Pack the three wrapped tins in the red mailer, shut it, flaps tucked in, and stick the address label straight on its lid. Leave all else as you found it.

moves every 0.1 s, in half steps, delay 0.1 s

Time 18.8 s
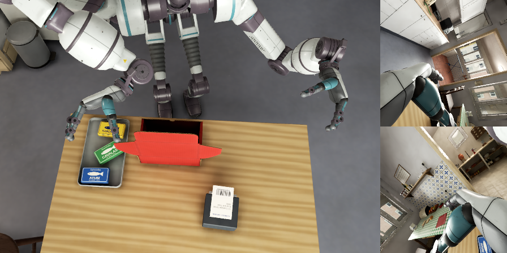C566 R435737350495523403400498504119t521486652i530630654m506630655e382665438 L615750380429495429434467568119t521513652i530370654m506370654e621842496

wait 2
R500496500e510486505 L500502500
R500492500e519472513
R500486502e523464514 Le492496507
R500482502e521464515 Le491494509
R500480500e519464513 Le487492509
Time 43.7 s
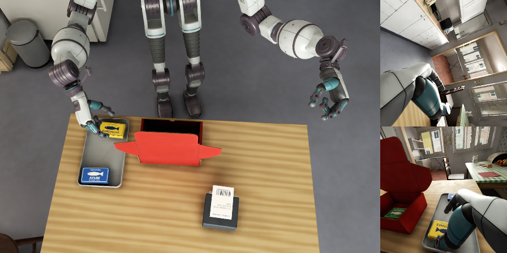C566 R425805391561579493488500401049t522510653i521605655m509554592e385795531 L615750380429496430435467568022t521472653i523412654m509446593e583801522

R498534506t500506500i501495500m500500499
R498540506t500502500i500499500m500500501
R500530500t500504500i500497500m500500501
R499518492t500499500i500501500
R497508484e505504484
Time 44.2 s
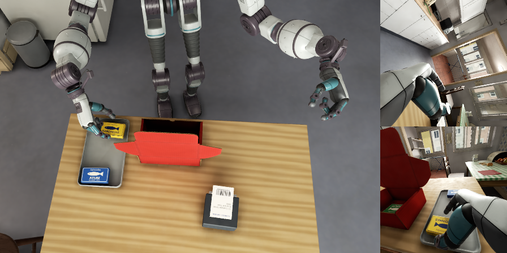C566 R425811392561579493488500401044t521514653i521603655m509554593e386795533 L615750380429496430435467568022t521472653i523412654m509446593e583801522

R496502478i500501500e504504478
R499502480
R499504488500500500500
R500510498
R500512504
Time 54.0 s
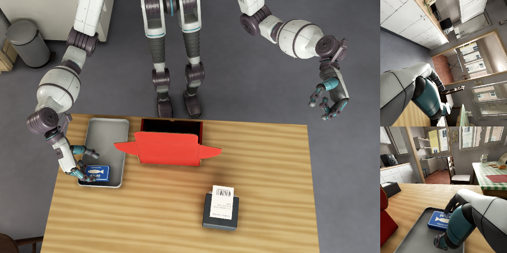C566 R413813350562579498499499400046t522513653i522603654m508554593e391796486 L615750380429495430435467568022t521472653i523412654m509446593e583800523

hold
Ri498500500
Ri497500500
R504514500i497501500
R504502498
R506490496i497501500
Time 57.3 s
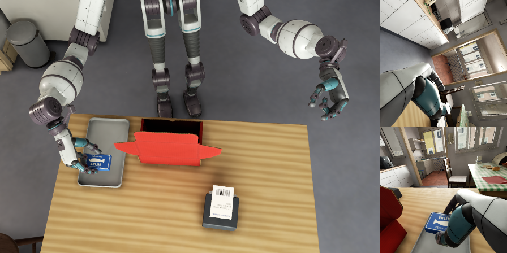C566 R419801355563578494491500400033t521522653i522597655m509555582e393798491 L615749380429495430435467568022t521472653i523412654m509446593e583800522

R576454581500508498500m500501498
R583456572500506498500e548522551
R593460564500504498500
R602466551500500500500
R609468536
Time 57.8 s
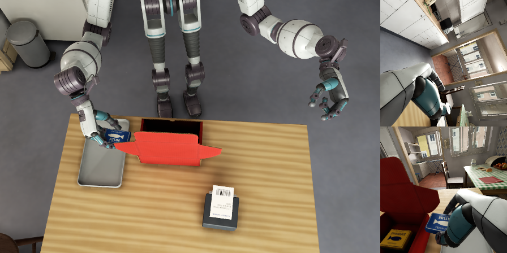C566 R439790374563577488482499402034t521522653i522597655m509556579e404804507 L615750380429496430435467568022t521472653i523412654m509446593e583801523

R614474520500496500500e513502485
R617476508500494500500e506500470
R616482500502490502500e525502456
R616486494502488502500e524500446
R607494488502488502500e500494440
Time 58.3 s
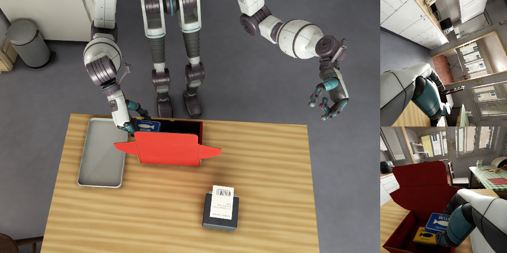C566 R468783379562578490486499401034t521522653i522597655m509556579e412805503 L615749380429496430434467568022t521472653i523412654m509446593e583800522

R589506488502486500500e496494450
R555520490500488500500e502498476
R526530494500492500500
R504524500
R500508500
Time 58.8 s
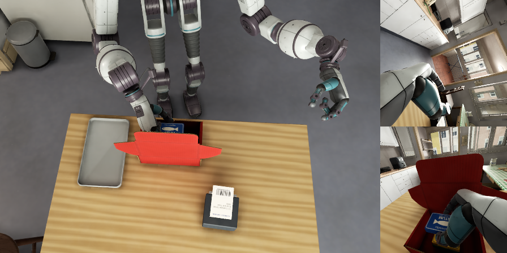C566 R487786377561579497496500400034t521522653i522597655m509556579e413804494 L615750380429496430435467568022t521472653i523412654m509446593e583800522

hold
hold
R500530494
R499558490
R499576492
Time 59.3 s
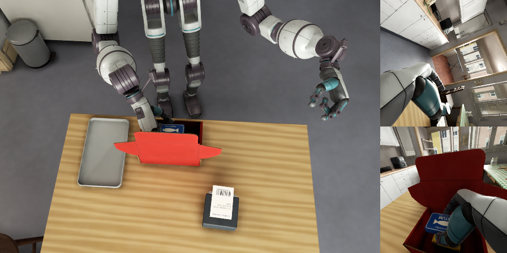C566 R487789377562579497496500400034t521522653i522597655m509556579e413804495 L615750380429495430435467568022t521472653i523412654m509446593e583800522

R500568496
R500552500
R500536502
R500516500
hold
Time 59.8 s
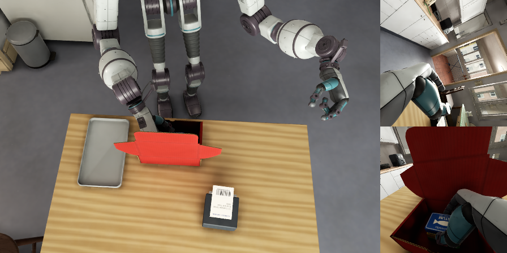C566 R487804376562579498496500400034t521522653i522597655m509556579e413805501 L615750380429496430435467568022t521472653i523412654m509446593e583800523

hold
hold
Rt501507499i501493499 L467490492502508494500t500497500i500502500
R500492502t501500500i500499500 L433478483501516488500t500494500i500505500
R498466502t500499500i500501500 L406468475501522482500t500491500i501509500
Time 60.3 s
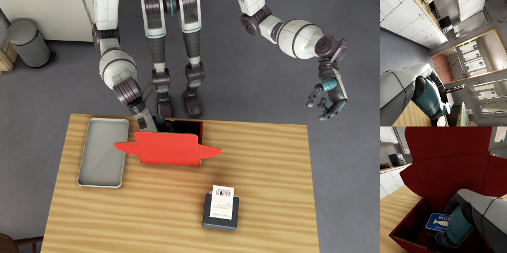C566 R487805376562579498496500400035t521521653i522597655m509556579e413805502 L611749379427498432436468570021t522471653i523413654m509446593e583800522

R498442500 L398468473503526482500t500490500i501510500
R496436500500502502500t500499500i500501500 L396468473503528480500t500490500i501510500
R490446505502506506500t500497500i500503500m500499504 L398468473501526480500t500501500i500501500e521484454
R467450510507514512500t500493500i500506500m500499508 L398470473499526480500t500492498i501508498m500500498
R439448514507520518500i500504500m500498509 L394466473499526480500t500499500i500501500m500500501
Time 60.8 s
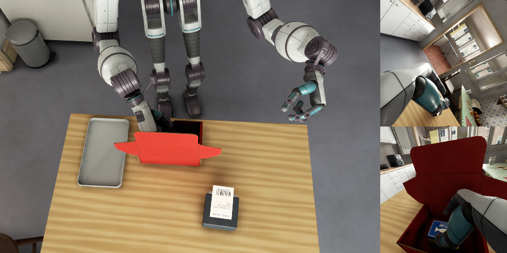C566 R485792376559580496493501400038t521518653i521600655m509555581e413805497 L585741373414512450448477582005t522460653i524424654m509446593e589797514

R413454516509522517500m500500509 L392464474499526480500t500498501i500502501m500500501
R399462515509520515500t500498500m500500506 L392468474499524480500t500499501i500500501m500500501
R392468510511516513500m500501504 L394470473497524480500t500496499i500504499m500500499
R390470504509512511500 L394472473497524480500t501485495i502514495m500500496e499476430
R389470494509508507500m500500501 L392478472496524478500t500498500i500501500m499500500e493474426
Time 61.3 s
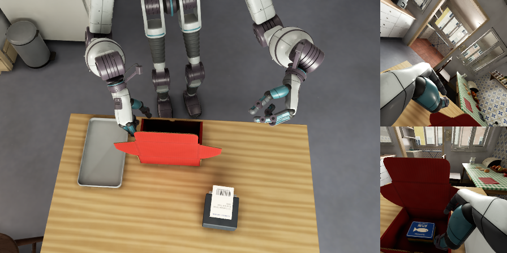C566 R462782380548588493475506403045t521513653i521603655m509554592e406803493 L557734367409527469464487593000t522455653i524430654m509446592e593791499

R391472484506506506500 L390484472498524478500t501495499i501504499m500500499e491472426
R399472465504500502500 L388488474498524478500t500502501i500497501m500500496e489470427
R414476446500492500500 L388494474496524478500t499504501i499496501m500500501
R441480426492484497500 L388502472496524478500i499496502m500500503
R466486414485478493500 L390504472496522476500
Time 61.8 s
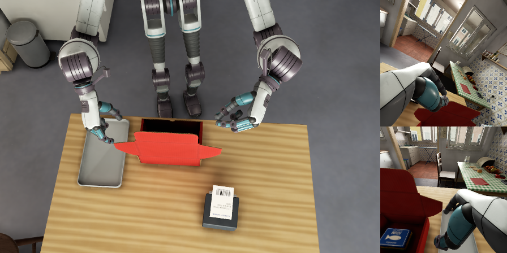C566 R437775372546589496476508403045t521513653i521603655m509554593e393797487 L528731361411544488483494598000t521453652i525430654m508446590e590784480

R487490423485480491500 L392506474496522476500
R496492442489486493500 L394504475494522478500
R500498470494492496500 L406504479495518482500
L427504485495514486500
L459500493497508492500
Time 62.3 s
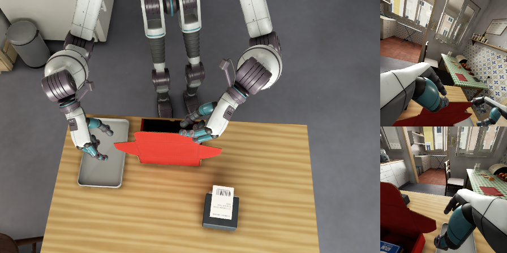C566 R434773357551586495490501401045t521513653i521603655m509554593e389792477 L502734355420560502501499600000t521455653i524429655m508446593e583776463

hold
L502498500
hold
R500500500
hold
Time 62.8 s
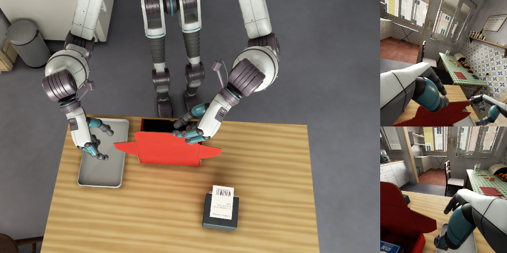C566 R434773357551586495489500401045t521513653i521603655m509554593e389793478 L499734354421562503504500600000t521455653i524429655m508446593e581774460

Rt500504500i500497500 L502504500t500497501i500505500
Rt500508500i500493500 L508512501t501496500i501506500
Rt500510500i500490500 L512520501t500495500i501506499
Rt500511500i501489500 L512522499500498500500i501505499
Rt500510500i501489500 L508520499t501490497i502511496m500500498
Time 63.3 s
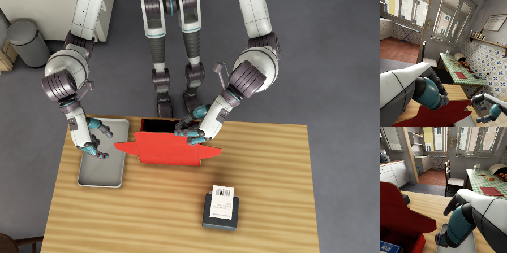C566 R434773357551586495489500401033t521521653i522595655m509554593e389793478 L501737355421562503504500600000t521452653i525434655m508446593e582775462

Rt500509500i501495500 L502518500t501487495i502514495m500501496
Rt500502500i500495500 L501518516t501495498i501506498
Rt500502500 L501516542t500498499i500503499m500500496
L502520562498500500500i501502499m500500496
Rt501506499i501493499m500500498 L503530568496500500500m500500496
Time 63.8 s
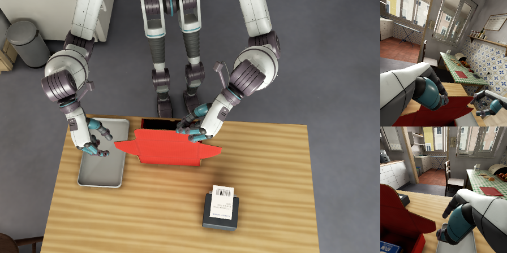C566 R434773357551586495489500401020t521530653i522585655m509554593e389793478 L502741360421561502503500600000t521452653i525436655m508446588e583779466

Rt500502500i500499500m500500501 L502544562488502499500m500499497
Rt500503499i500496499m500501500 L500554552476502500500t500497499m500499499e501554592
Rt500499500i500503500m500500501 L499566538468500500500t501487496i501507498
Ri500502500 L500574524464500501500t502477491i502516493
L499566514460500501500t503474489i503521490m500500497
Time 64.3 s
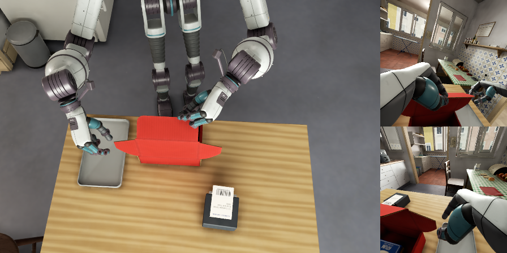C566 R434773358551586495489501401015t522533653i523583654m509554592e389793478 L502751373421561490503519598000t522450653i527439654m508445585e585790487

L500566506460500501500t503478491
L500566496460500503500t504481492i503518492m500500496
L499564486460500503500t505481493m500499498
L501558482464500503500t505480493i502519492
L501546480472500502500t505480492i501520491
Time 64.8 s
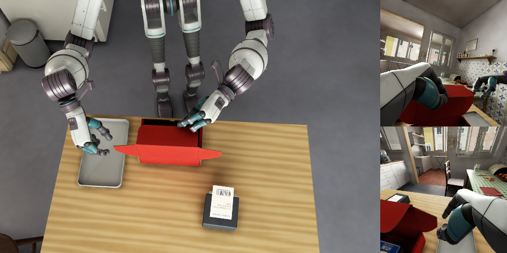C566 R434772357551586495489500401016t522532653i523584654m509554593e389793478 L502766372420553471503552585000t519448652i528438654m508445580e585797506

L501522488t505479492i501522490m500500499
L500494502506500500500t507477491i503523489
L499468512524500498500t507477491
L499454516534500498500
L501446514534498498500m500500499
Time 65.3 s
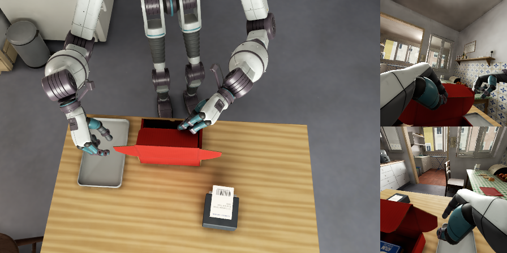C566 R434772357551586495489500401016t522532653i523584654m509554593e389793477 L502766372420553472503551586000t516448652i526438654m508444579e586796507

L501442510534498498500
L502438506530500498500
L500440502524502498500
L500454502516500499500
L500476500508500499500
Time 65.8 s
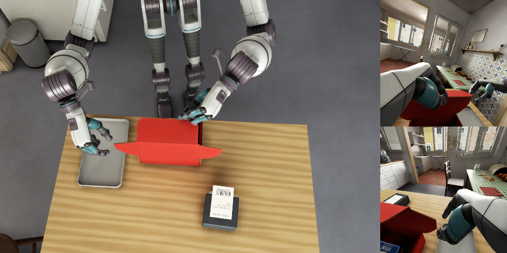C566 R434773357551586495489500401016t522532653i523584654m509554593e389793478 L502751375421559486503527596000t516448652i526438654m508444579e585793495

hold
hold
hold
L508476497504500502500t508481492i504519491m500500501
L520456495510498501500t506496498i500499499m500501506
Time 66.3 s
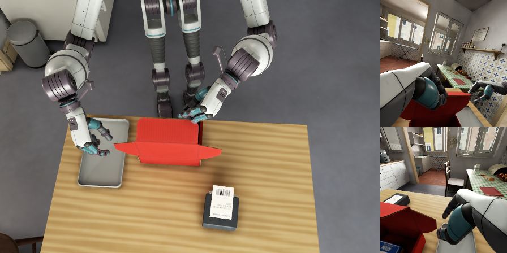C566 R434773357551586495489500401016t522532653i523584654m509554593e389793478 L502750375421560487503525597000t516448652i526438654m508444579e586792492

L551460484512496501500t505514501i498484501m500501511
L582486474514494501500t505519501i498478502m500499509e535476485
L604510467514494501500t503519502i498483501m500499508
L606522464512496501500i499490500m500501504
L604538463510496501500t500504500m500501503
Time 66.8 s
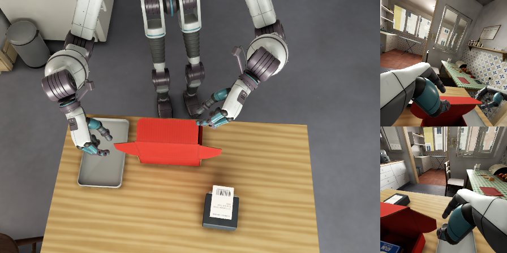C566 R434773357551586495489500401016t522532653i523584654m509554593e389793478 L520745369421560490499514599015t521467653i523418655m508445591e592786487

L595546459508496499500
L583560458508496499500i499499500
L571572455510498497500
L547586455510498497500
L523586456510498497500
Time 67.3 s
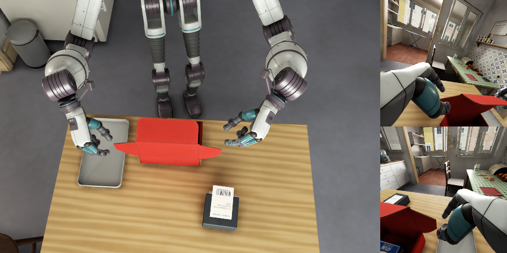C566 R434773357551586495489500401016t522532653i523584654m509554593e389793478 L542759359421561494497505600018t521469653i522415655m508446593e601783489

L506576466508498499500
L500554476506500498500
L499530488
hold
L500502502500498500500
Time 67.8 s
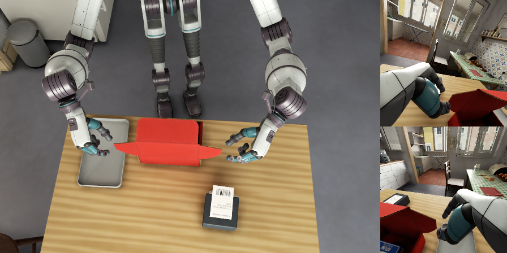C566 R434773357551586495489500401016t522532653i523584654m509554593e389793478 L543774353421562497497500600018t521469653i522415655m508446593e598783487

L500500502
hold
R502500500 L498500498t500499500i500502500
R512500499500500498500t500504500i500497500 L486500497t500496500i500505500
R522502498500500496500 L474498496
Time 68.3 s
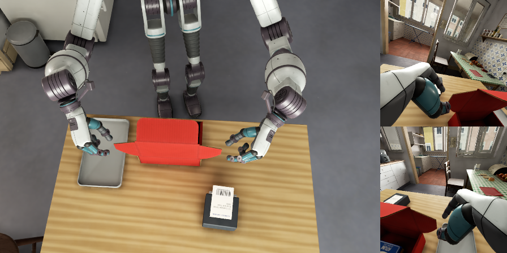C566 R434773357551586495489500401016t522533653i523584654m509554593e389793478 L543774353421562497496500600017t521468653i523416655m508446593e598783487

R530502500498500494500i500496500 L466498496i501506500
R532500500498500494500t499503500i500496500 L466498498t500497500i501505500
R528500500500500494500i500496500e526510498 L470500502i501505500
R520500499t500502500i501496500 L480500501t500497500i500505500
R510502499500500496500t500503500i500496500 L490500501t500497500i500505500
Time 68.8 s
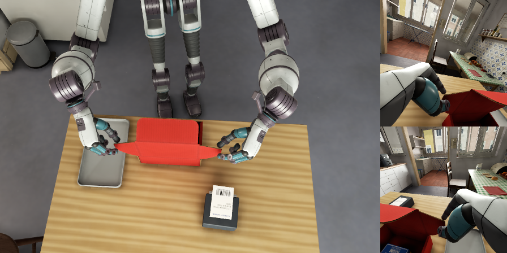C566 R441773357555583494489500401008t521538653i523578655m509554593e394795477 L535773352421562497496500600008t521463653i524424655m508446593e595784485

R504500500500500494500i500496500 L496500500t500497500i501505500
R500500500500500494500t500503500i500496500 Lt500497501i501506500
R498500500500500496500t500503500i501496500 Lt500497501i501506500
R498502500500500496500i501496500 Lt500496500i501506499
R498502502500502494500t500503500i501496500 L500500502500498500500t500494499i500504499
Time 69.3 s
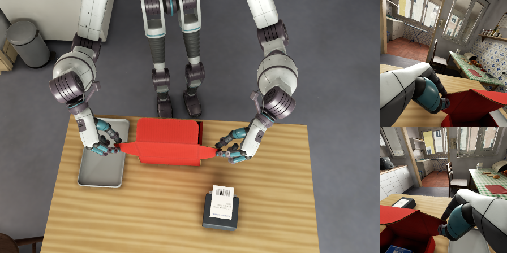C566 R442773357558581494489500401001t522542653i524572655m509554593e396796478 L535773352421562497496500600000t522459654i525432656m508446593e594784485

R501500510500512496500t500503500i500496500 L499500510500490500500t500494500
R502500522500522498500t500503500i500496500 L500500522500478500500t500495500i500499500
R506498530500530500500t500503500i500496500 L498500532500470500500t500499499i500503499
R508498533500534500500t500503500 L495498536500466500500t500496498i501508498m500500497
R512498533500536500500t500503501i500501500 L490498535500464500500t501494497i502511496m500501496
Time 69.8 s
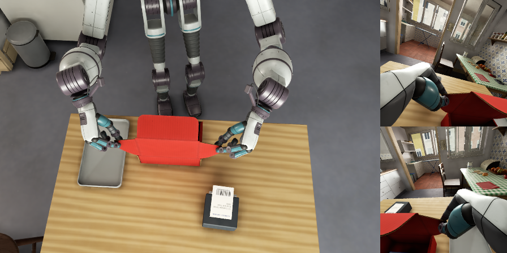C566 R443773361559580484473500404000t522546653i525567655m509554593e401799484 L534774356423562484480500598000t521454653i525434655m508446593e593788492

R514500531500538500500t500500499i500497499 L486498533500462500500
R516500529500538502500t500503499i501493498m500500498 L482500533500462500500t502492498i502510497m500500496
R518498529500538502500t501506498i502489497m500499496e542514529 L480498531498464500500i501509497m500500496
R522498529500536500500t502507498i502489497e518508523 L478498530500464500500m500500496
R524498526500536500500t503507498m500500496e505504514 L476498528500464500500t503492498m500500496e424532531
